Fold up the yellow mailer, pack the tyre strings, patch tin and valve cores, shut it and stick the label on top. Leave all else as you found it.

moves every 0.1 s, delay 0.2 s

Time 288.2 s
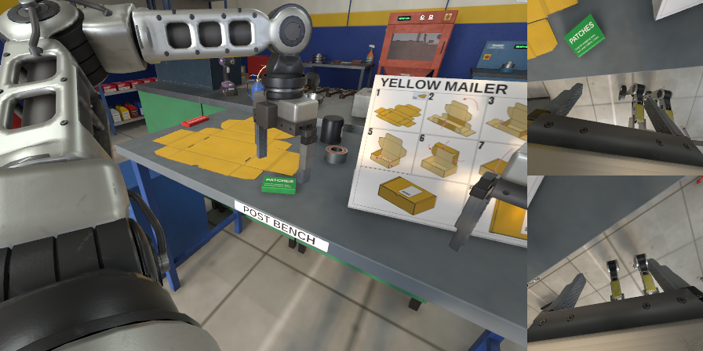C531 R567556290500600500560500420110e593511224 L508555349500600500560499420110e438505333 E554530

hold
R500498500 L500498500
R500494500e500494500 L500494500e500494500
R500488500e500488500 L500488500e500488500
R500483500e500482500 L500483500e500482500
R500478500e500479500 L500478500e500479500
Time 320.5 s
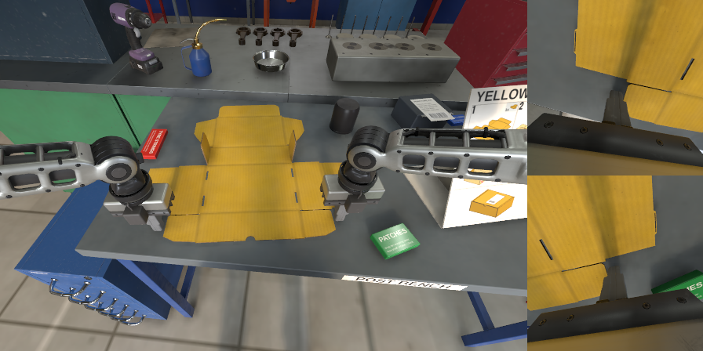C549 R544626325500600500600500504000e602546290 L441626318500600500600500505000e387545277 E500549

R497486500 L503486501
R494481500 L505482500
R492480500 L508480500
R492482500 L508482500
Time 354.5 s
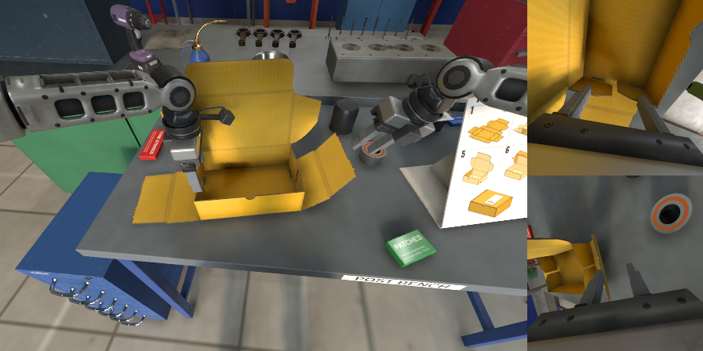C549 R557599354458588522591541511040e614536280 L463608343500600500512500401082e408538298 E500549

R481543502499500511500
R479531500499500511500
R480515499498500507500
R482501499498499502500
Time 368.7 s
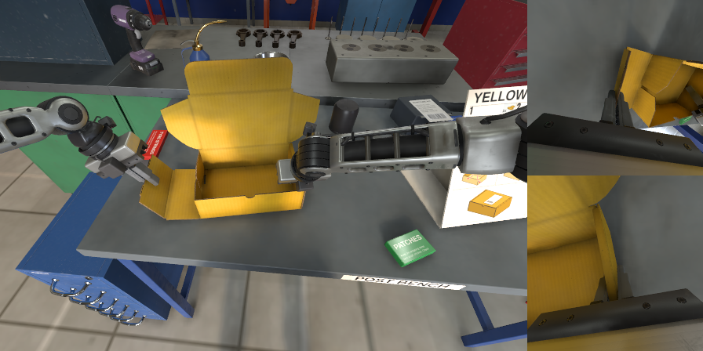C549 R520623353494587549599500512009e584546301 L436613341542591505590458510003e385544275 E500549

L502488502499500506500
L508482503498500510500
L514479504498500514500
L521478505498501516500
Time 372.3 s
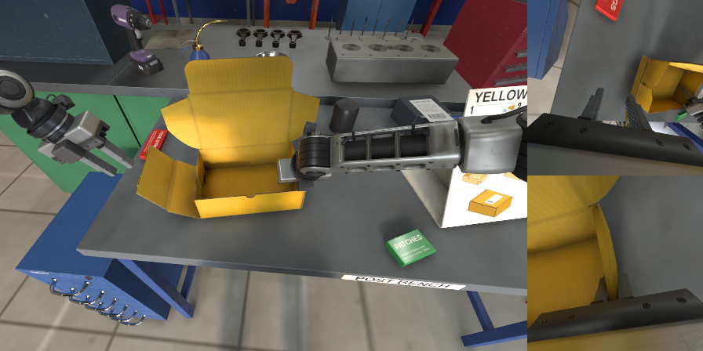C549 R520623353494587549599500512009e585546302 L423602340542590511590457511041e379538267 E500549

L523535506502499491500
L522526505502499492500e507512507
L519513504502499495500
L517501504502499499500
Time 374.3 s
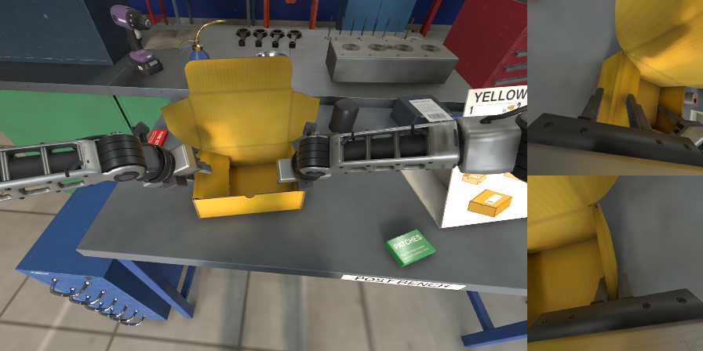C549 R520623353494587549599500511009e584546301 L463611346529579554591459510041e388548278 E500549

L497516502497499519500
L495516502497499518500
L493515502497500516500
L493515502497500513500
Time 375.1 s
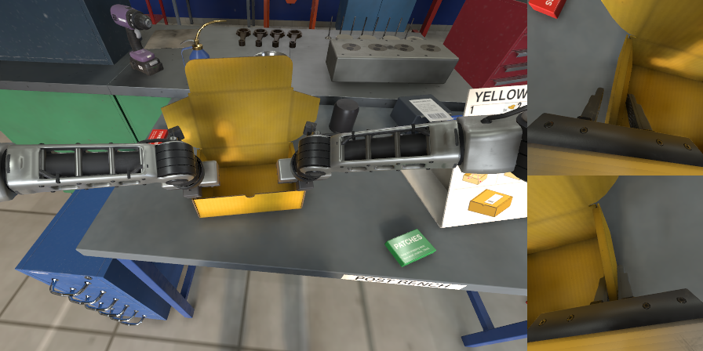C549 R520623353494587549599500511009e584546302 L462620346495586550599499512041e401551291 E500549

L496506501
hold
L496506501499499501460
hold
hold
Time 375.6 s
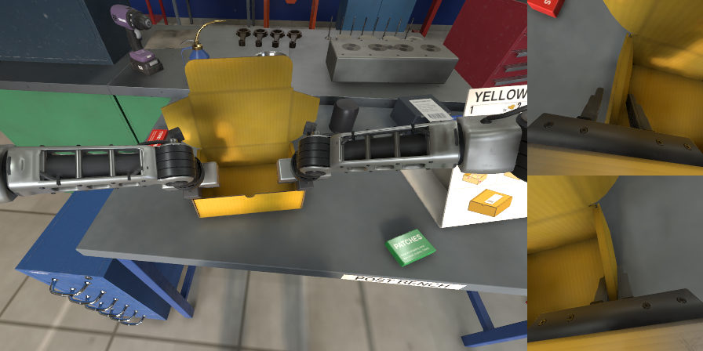C549 R520623353494587549599500511009e584546302 L462620346495586551599499512042e401552290 E500549

hold
hold
L496507503498500503500
hold
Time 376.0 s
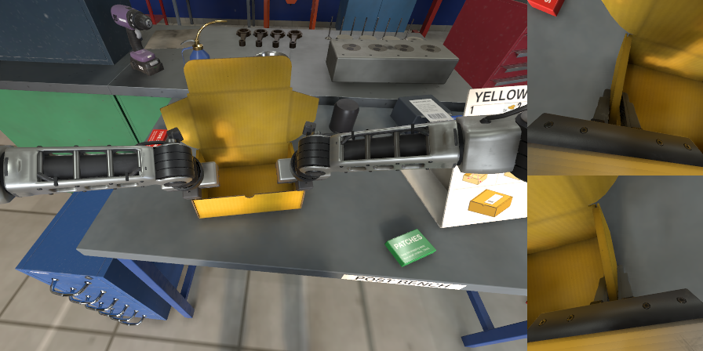C549 R520623353494587549599500512009e584546302 L462620346496586551599497512016e401552290 E500549

R505522501 L501507503
L501508503
hold
hold
L500511503499500500509
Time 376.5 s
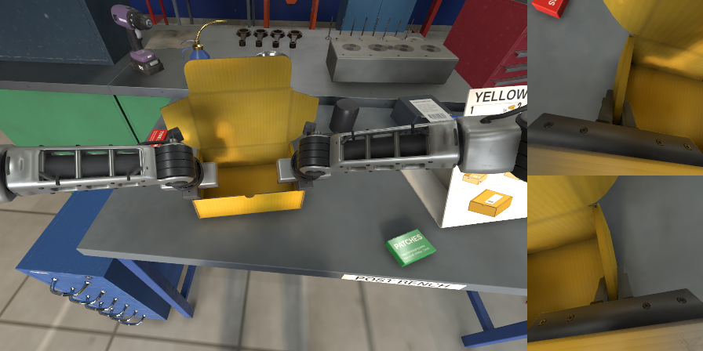C549 R520623353494587549599500512009e584546302 L461620346494586550599500512009e401552291 E500549

L500514503
L500519503
R505522501 L500518503
L500522503
L500526503e505508500
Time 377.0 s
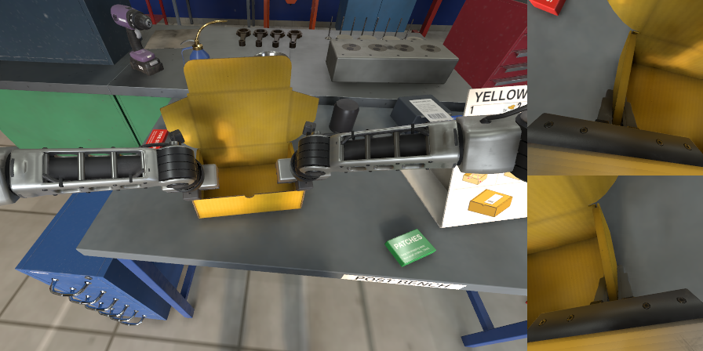C549 R520623353494587549599500512009e584546302 L461622346494586550599500512010e402552291 E500549

L500527503
hold
R505522501
L501525504
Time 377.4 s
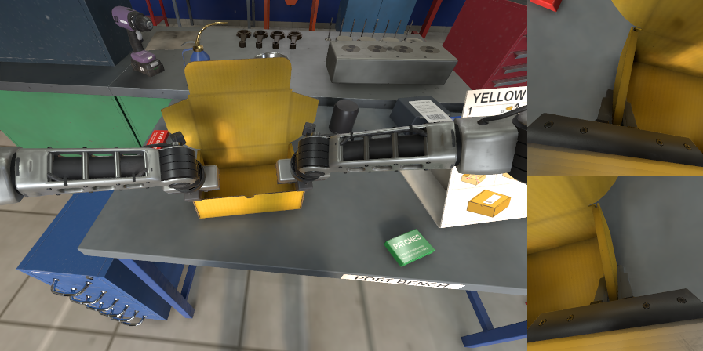C549 R520624354494587549599500512009e584547303 L461624346494587548599500512010e402553292 E500549

R505522501502501500526 L500523504502500500525
L500516504
R505520501 L499506504
R505512501 L500493501
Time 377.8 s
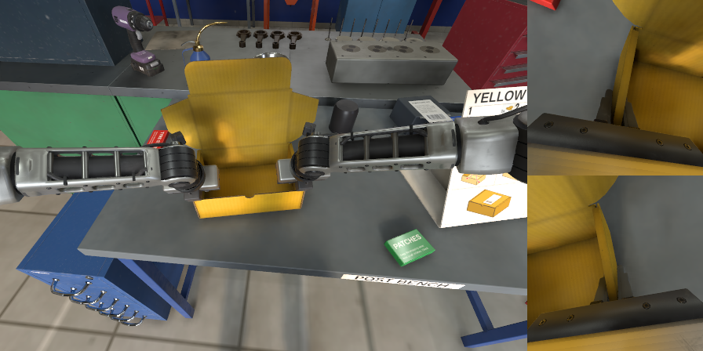C549 R520623354494587549599501512011e584547302 L461624346495588547599499512027e402552292 E500549

R505501500 L500480496
R506486494504500500500e509491498 L503465486
R504471486e514482497 L501457478e487478496
R502459479 L490458477
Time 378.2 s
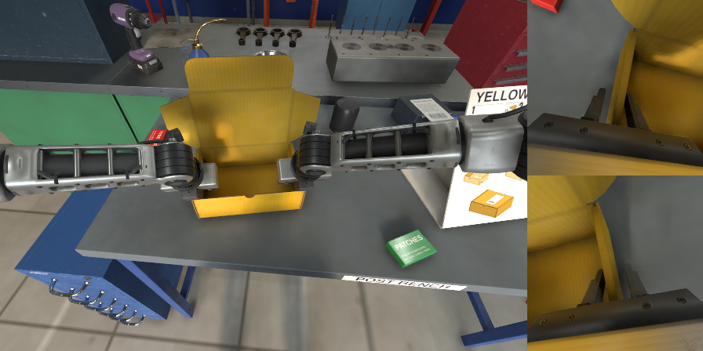C549 R520623351495588548599500511035e585546300 L461619343494588548599500512035e401551289 E500549

R504458476501499500500 L477466480500500500500
R509467476499493498500 L463480487499500500500
R514479478498488496500 L452492495498500500500
R517491483497484495500 L448498503
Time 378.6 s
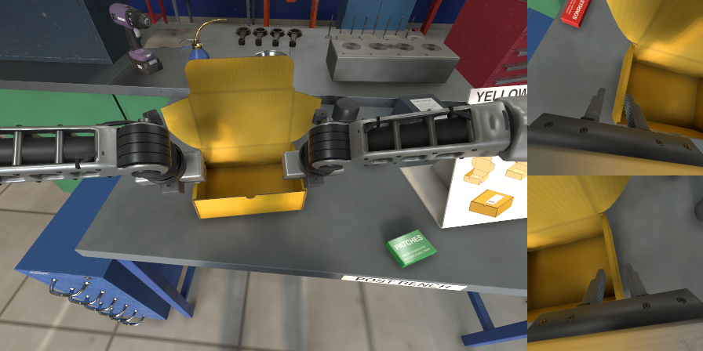C549 R522608343494586550599500512035e592537298 L457602334494587549599500512035e392542284 E500549

R518498486497483495500 L450498509498501500500
R519501488497482495500e519489486 L455499521498502500500
R519502488496482494500 L462498533499502500500
R519502488496483494500 L472499542499503500500
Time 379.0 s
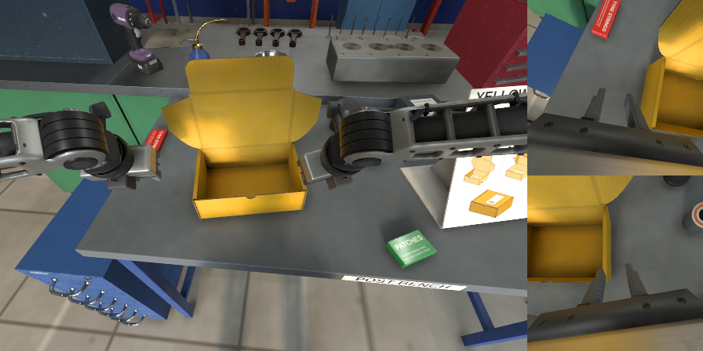C549 R529602335489588546594494533035e602532292 L436600335495588547599500511035e380538268 E500549

R519503488497483495500 L481500548499504500500
R518501488497482495500 L487499551499504500500
R519501488497482495500 L490498551499504500500
R519501488497482495500 L491498552499504500500e523500531
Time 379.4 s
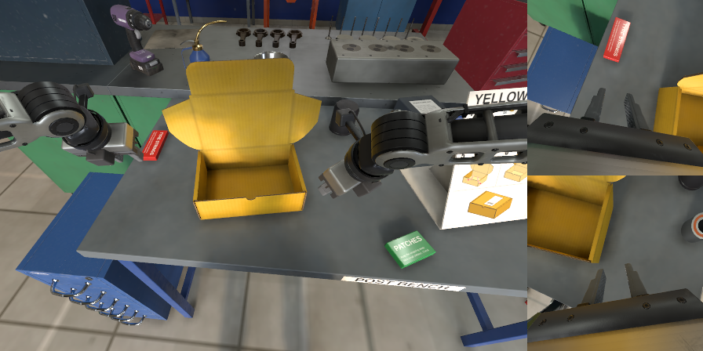C549 R537603330485591538581489557035e609529286 L423600351497589546600500507035e381537270 E500549

R519502487497483494500e512495485 L491499551499504501500e527499532
R519501487496483494500e509493487 L492499544500503501500
R519500488497482494500 L494499534500502500500
R520501487497482495500 L497501519
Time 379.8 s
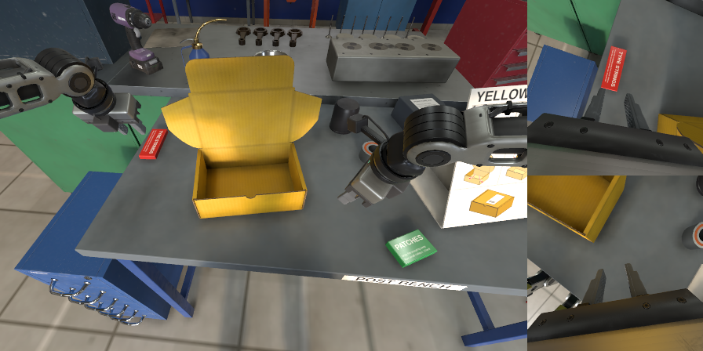C549 R545602325484594530563487577035e615526279 L418598373500590544600500501035e391537283 E500549

R520501487497482495500
R519501488497482495500
R519501487496482494500
R520501488496482494500
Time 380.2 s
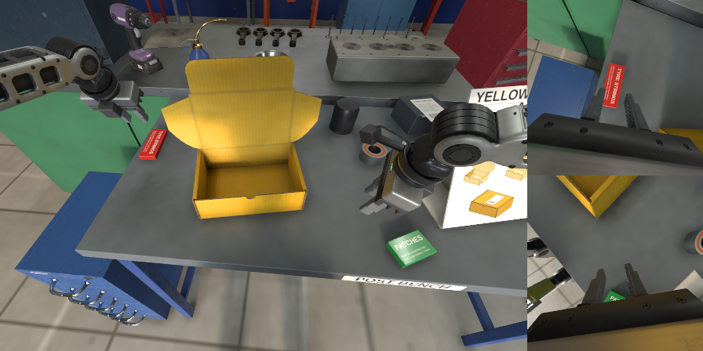C549 R554602319484596521540486591035e620525272 L417598383501590544600500499035e397538289 E500549

R520501488497483494500
R520501488497483495500
R520501487497482495500
R520501488497482494500
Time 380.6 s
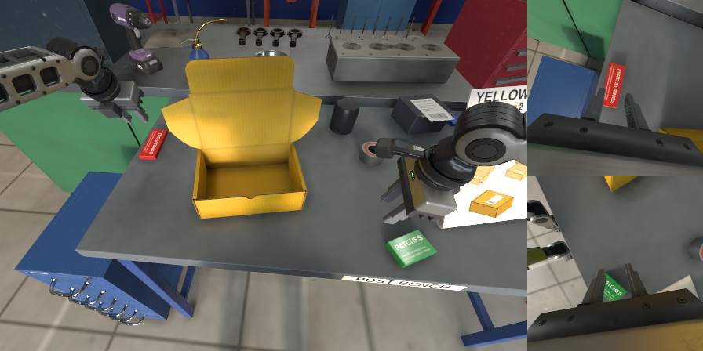C549 R562603314488598513514489598035e623525266 L417598383501590544600500499035e397538289 E500549

R520500488497482494500
R520500488497482495500
R520501488497483495500
R518501490497485495500
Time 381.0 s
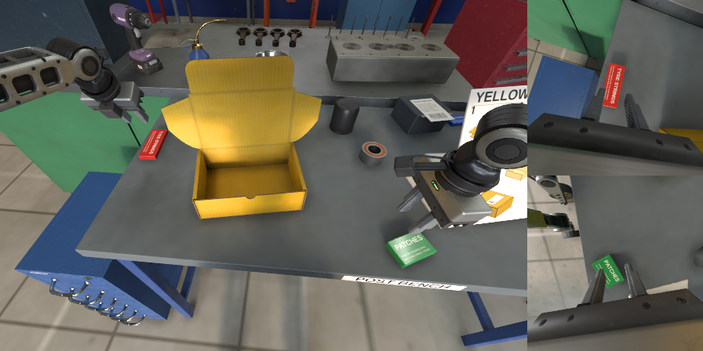C549 R571603309494600506486493599035e626526260 L417598383501590544600500499035e397538289 E500549

R514500493498488496500
R508500496
R503500498500498499500
R500500500
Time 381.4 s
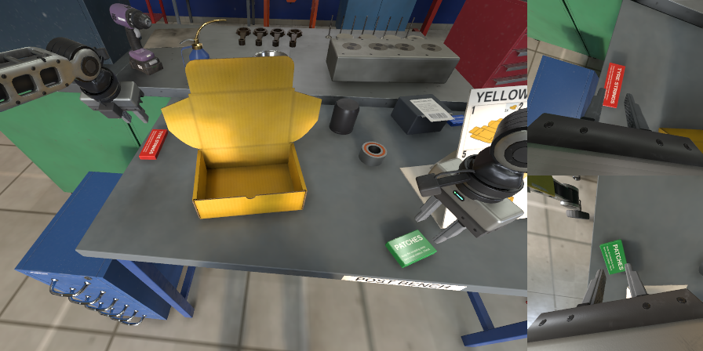C549 R578603305499600501465499593035e628527255 L417598383501590544600500499035e397538289 E500549

hold
hold
hold
R501500499 L500499500
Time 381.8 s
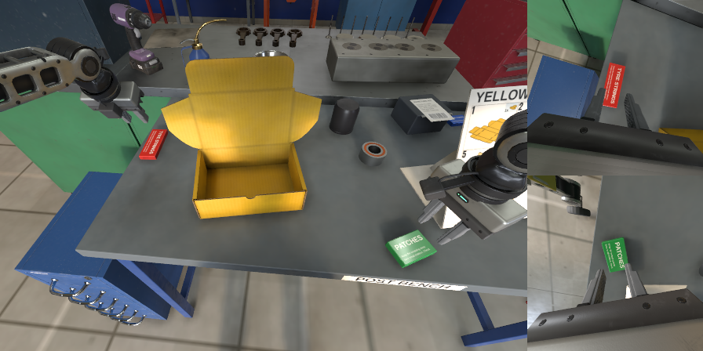C549 R579603304500600501463499593035e628527255 L417598383501590544600500499035e397538289 E500549

R501500498 L500499499
hold
L499499499
hold
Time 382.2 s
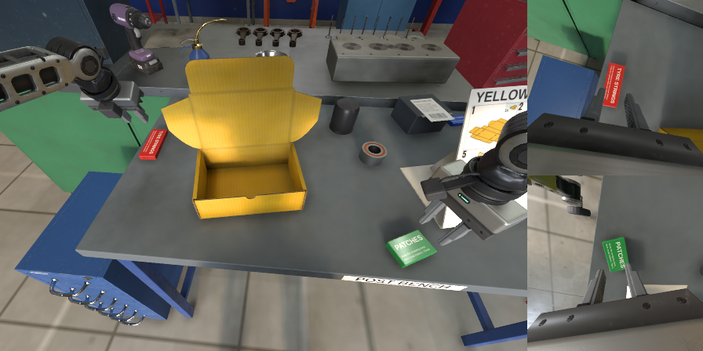C549 R579603304500600501463499593035e628527254 L417598382501590544600500499035e397538289 E500549

L500500500
R500505501500500500538 L500504501500501500531
R500519503499500500500 L500515502
R501532504 L500527504
